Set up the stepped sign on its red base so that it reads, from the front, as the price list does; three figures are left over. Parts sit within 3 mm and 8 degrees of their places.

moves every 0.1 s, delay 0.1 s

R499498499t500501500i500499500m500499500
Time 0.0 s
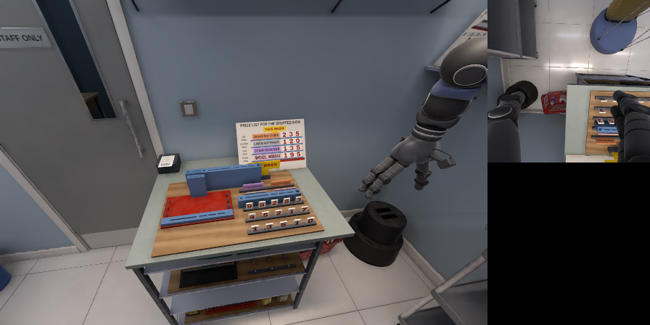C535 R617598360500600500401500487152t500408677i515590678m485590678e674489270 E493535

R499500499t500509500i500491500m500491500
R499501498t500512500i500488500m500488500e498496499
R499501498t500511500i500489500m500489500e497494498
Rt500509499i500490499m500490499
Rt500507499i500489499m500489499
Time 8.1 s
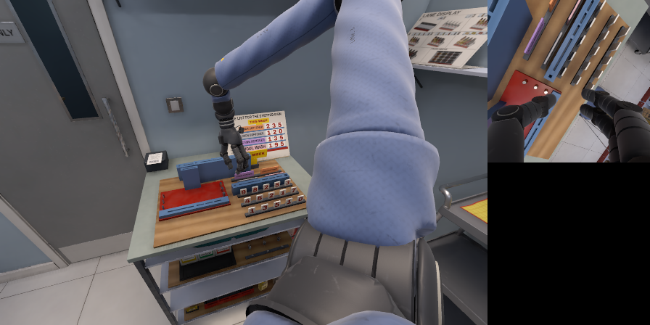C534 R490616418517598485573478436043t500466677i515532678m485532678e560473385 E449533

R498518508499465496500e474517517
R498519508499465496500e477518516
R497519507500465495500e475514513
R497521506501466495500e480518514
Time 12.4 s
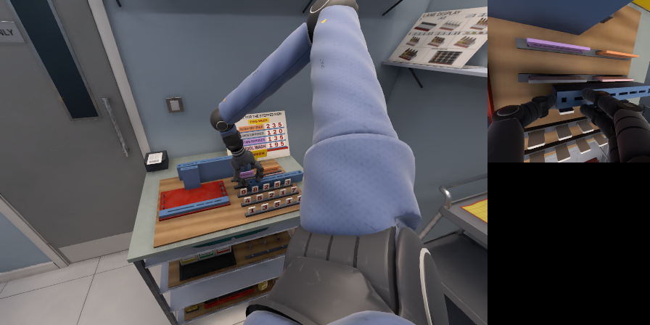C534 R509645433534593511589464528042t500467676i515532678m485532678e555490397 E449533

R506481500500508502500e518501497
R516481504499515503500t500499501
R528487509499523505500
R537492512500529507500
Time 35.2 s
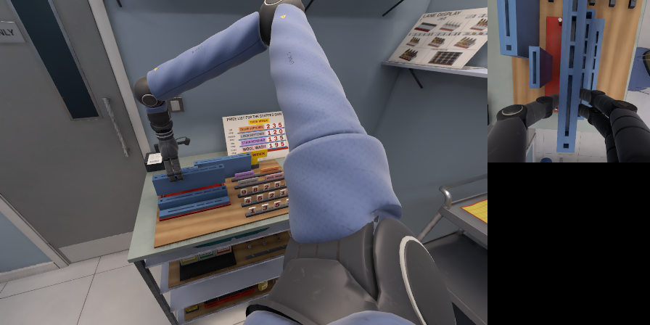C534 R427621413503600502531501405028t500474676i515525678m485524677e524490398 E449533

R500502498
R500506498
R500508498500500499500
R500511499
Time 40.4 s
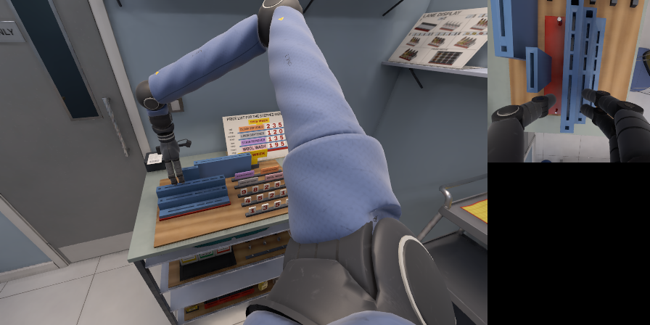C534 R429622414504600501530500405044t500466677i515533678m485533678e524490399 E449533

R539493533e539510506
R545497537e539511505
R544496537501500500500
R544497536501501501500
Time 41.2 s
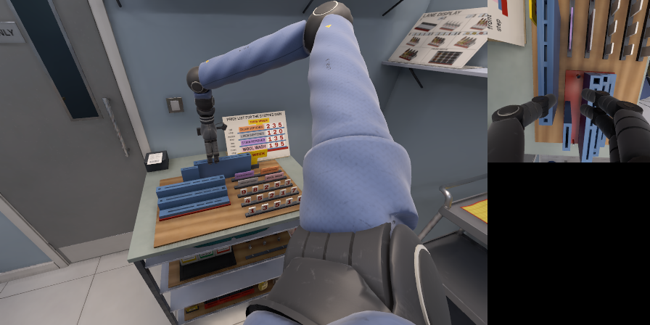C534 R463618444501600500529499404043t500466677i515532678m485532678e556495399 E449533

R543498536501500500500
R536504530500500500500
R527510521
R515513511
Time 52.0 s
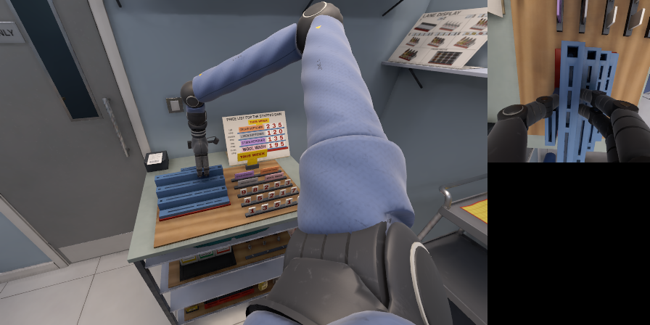C534 R450628430495600499530500405030t500473676i515526678m485526678e549495400 E449533

Rt500497500i500504500m500504500
Rt500493500i500507500m500506500
hold
Ri500503500m500503500
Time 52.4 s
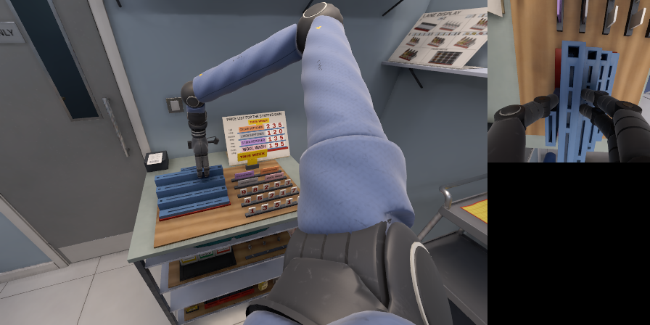C534 R450628430495600499530500405040t500468677i515532678m485531678e549495400 E449533

hold
hold
R500494498
R500487499
R503478499
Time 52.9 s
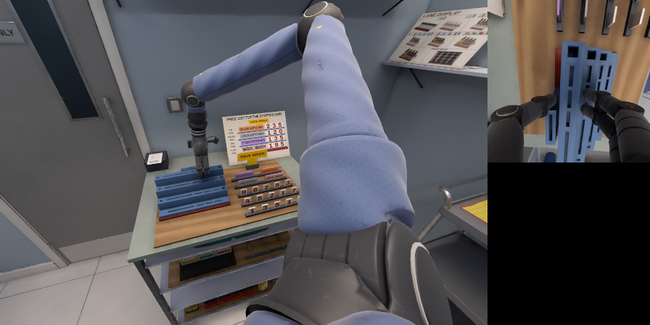C534 R450627430495600499530500405045t500466676i515534678m485533678e550495400 E449533

R508469500
R520472503t500508500i500492500m500491500
R535485506500500499500t500512500i500489500m500488500e530505496
R548499510t500512500i500489500m500488500e539515498
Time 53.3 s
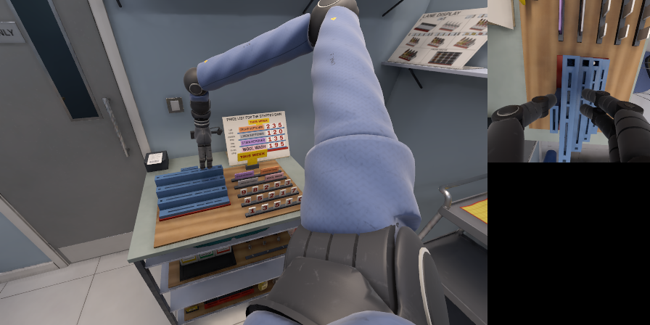C534 R456617432495600499530501405038t500469677i515530678m485529678e556491397 E449533

R556506512t500505500i500490500m500494500e546519497
R560508513500500498500t500505500i500496500m500494500e547521496
R561509512501500498500i500496500
R558509511501500498500t500506498i500497499m500495498
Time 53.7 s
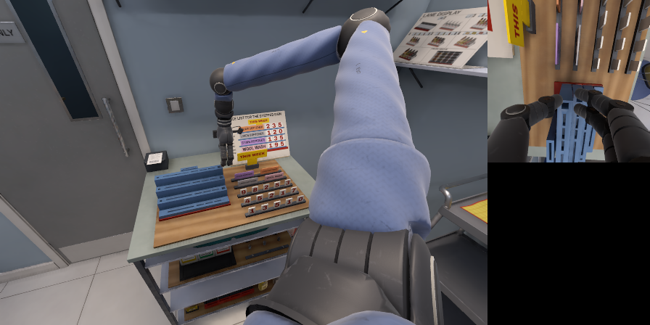C534 R480619437496600499530500405019t500479677i515520678m485520678e576499395 E449533

R554508511501500498500t500501500i500498500m500499500
R550507510t500506498i500496499m500495498
R545506509501500498500t500498501i500501501m500501501
R541506508t500504499i500497499m500496499e521506490
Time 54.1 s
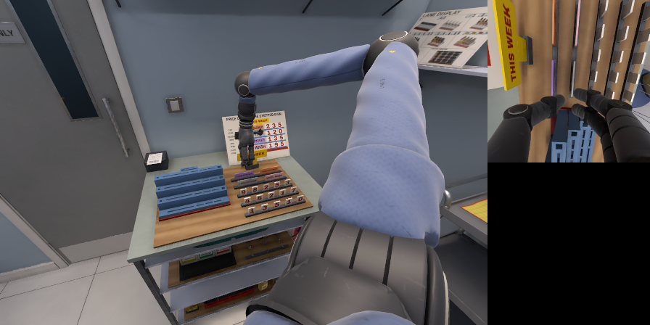C534 R503624443496600499530501405010t500483675i515517677m485516677e596510391 E449533

R541505509501500498500t500497501i500501501m500502501e510482486
R547505510501500497500e504462481
R553506511m500503501e507468480
R557507511e515485482
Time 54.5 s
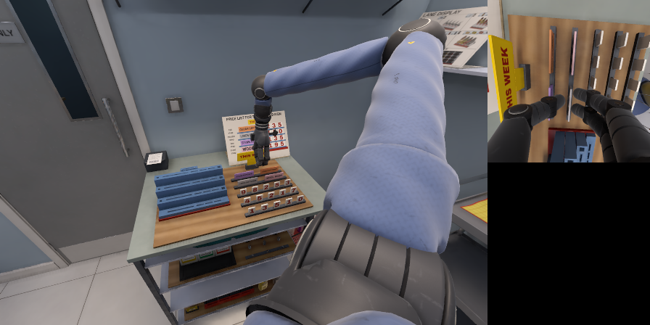C534 R522627447499600500530500405013t500482676i515517678m485516678e603505384 E449533

R557511512501501499500
R545520509
R529529505
R513528501
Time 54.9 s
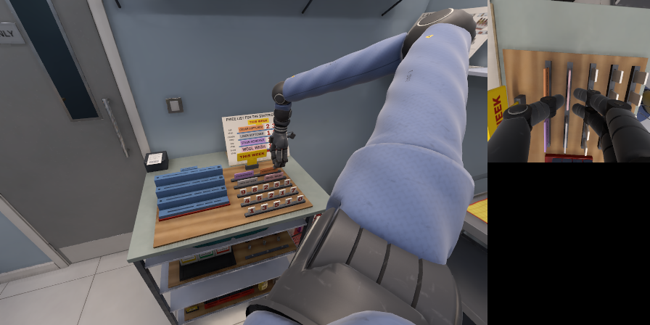C534 R543635452499600500529500404014t500481676i515518678m485517678e610501377 E449533

R503520500
R500510498
R500503498
R500500498
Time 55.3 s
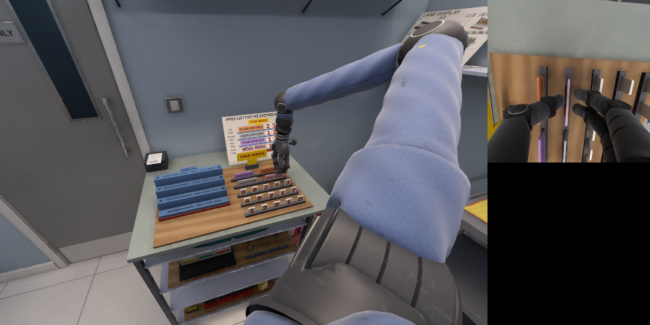C534 R545643452500600500529500404014t500481676i515518678m485517678e611506379 E449533

hold
hold
hold
hold
R500504499501500500500
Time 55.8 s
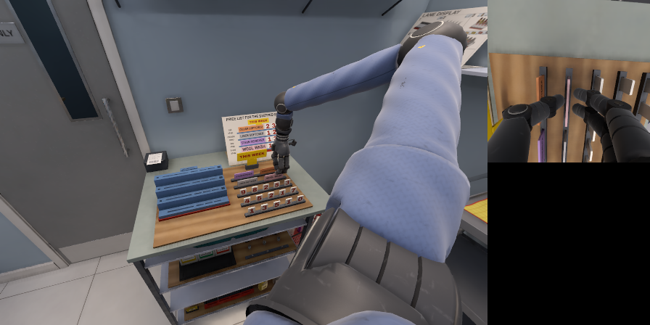C534 R545643453500600501529501404014t500481676i515518678m485517678e611506379 E449533

R500509500
R500511500501499500500
R500510500t500502501i500498500m500498500
R500506499t500504499i500496499m500496499
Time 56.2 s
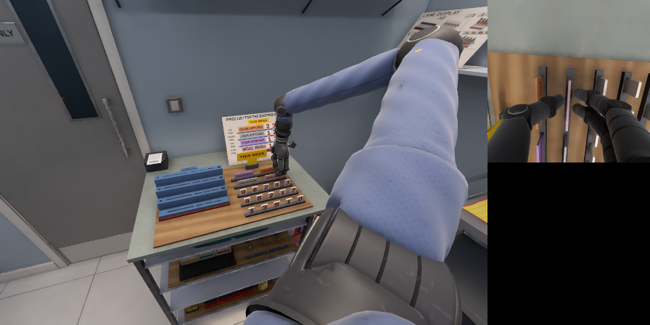C534 R545647453500600502530502405014t500481676i515518678m485517678e611508380 E449533

R500502498t500503500i500496500m500496500
R500500498t500505500i500495500m500495500
R500499498i500496500m500496500
Rt500504500i500495500m500495500
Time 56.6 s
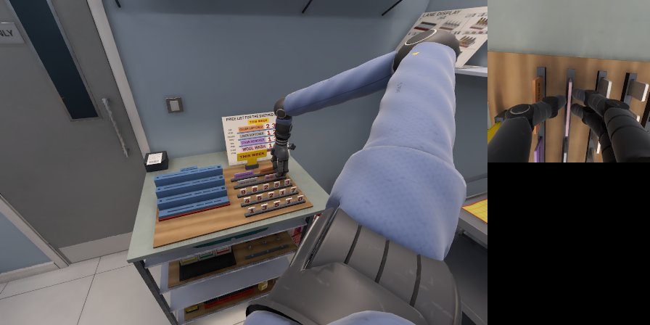C534 R545649453500600502530502405007t500485676i515514678m485514678e611510381 E449533

Rt500501500i500495500m500495500
Rt500506497i500496498m500496498
Rt500516492i500489494m500489494
Rt500526486i500482490m500482490
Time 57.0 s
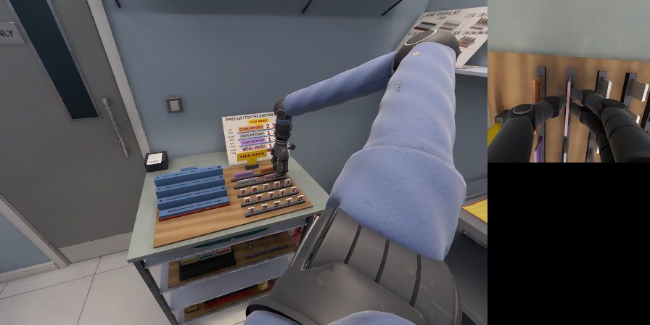C534 R545649453500600502530502405002t500486677i515511679m485510679e611510381 E449533

R500497499t500526485i500481490m500480490
R500491498t500525487i500481491m500481491
R500482498
R500467498
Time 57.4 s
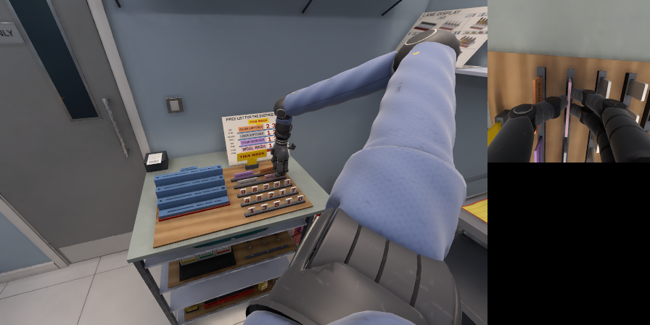C534 R545648453500600502530502405000t500489675i515510677m485510677e611509380 E449533

R500455498
R494454494
R486460490
R472476482500500500500
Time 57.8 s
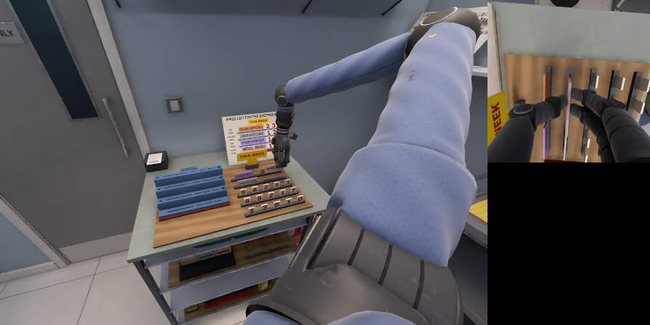C534 R544632452500600503530503405000t500489675i515510677m485510677e611499375 E449533

R459490476501500500500
R451499470501500500500
R448501468501500501500
R448501467501500501500e483509517
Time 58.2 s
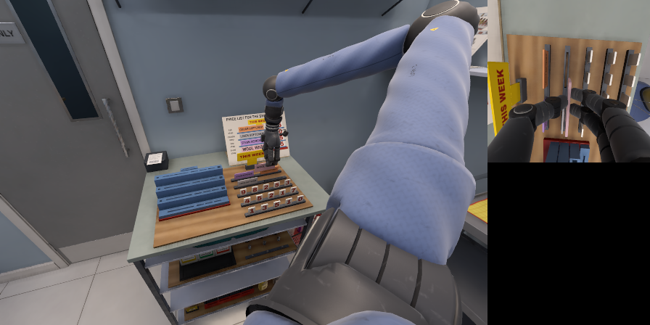C534 R528626443500600504530504405000t500489675i515510677m485510677e608498377 E449533

R447501467501500501500e478505518
R448501467501500501500e474503518
R451500469501500501500e472498516
R453500470501500502500
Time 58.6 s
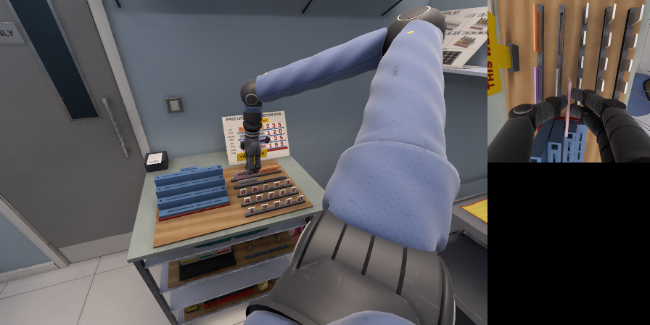C534 R505627430500600506530506405000t500489675i515510677m485510677e598499385 E449533

R453500471501500502500
R451500470501500502500
R448500469501500501500
R448500467501500501500
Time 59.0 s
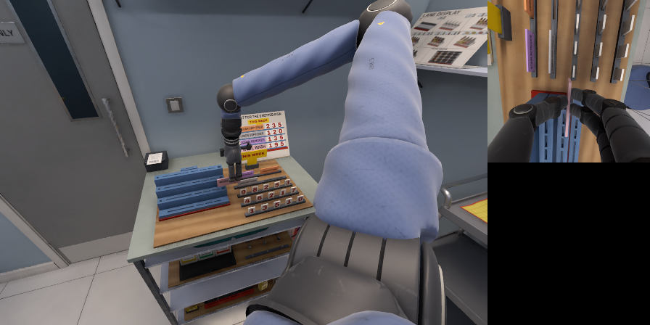C534 R484628417499600509530509405000t500489675i515510677m485510677e580493391 E449533

R447500468501500502500
R447500468501500502500
R448500468501500502500
R449501469502500502500
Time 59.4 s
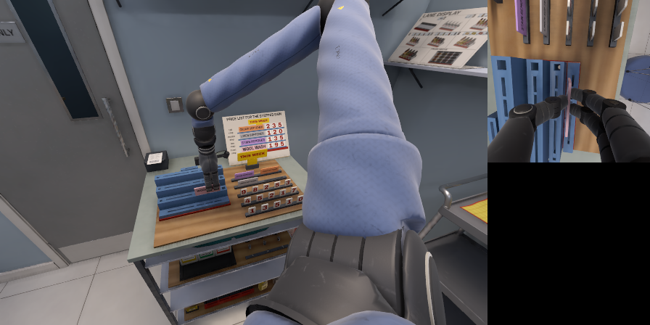C534 R462629404498599511530511405000t500489675i515510677m485510677e555485394 E449533

R450502471e450504507
R458509479e461517512
R470519492e470521512
R483522502501499502500
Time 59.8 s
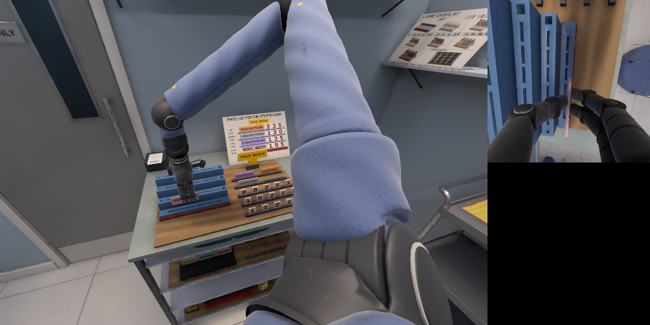C534 R441632392498599513529513405000t500489675i515510677m485510677e532484396 E449533

R493518505
R498510504500500501500
R499504501
hold
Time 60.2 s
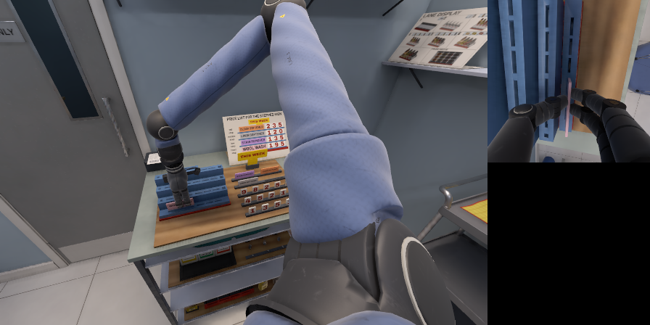C534 R436640393497599513530513406000t500489675i515510677m485510677e525489398 E449533

hold
hold
R501499499
hold
R501499499
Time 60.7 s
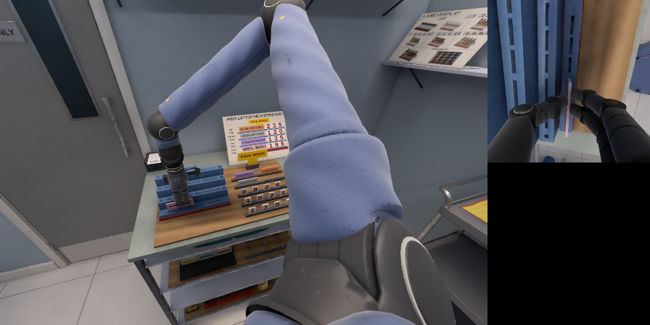C534 R436641394496599513530513405000t500489675i515510677m485510677e525490399 E449533

hold
R500499499
Rm500480490
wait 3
R499500499
R499501499
